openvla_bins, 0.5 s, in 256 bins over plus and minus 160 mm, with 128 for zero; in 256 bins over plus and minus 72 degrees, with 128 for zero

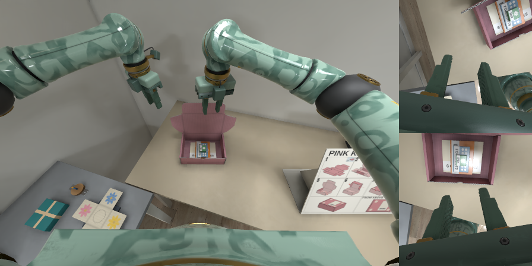R 42 -84 478, -4 59 81, 97 -19 18, 37. L -167 -112 494, 9 59 80, 78 46 -42, 37. Base. Head 0 52. Camera 637, 0 -62 -79

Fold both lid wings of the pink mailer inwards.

180 98 148 135 80 79 85 147 106 149 134 172 172 85 128 128 128 128 128
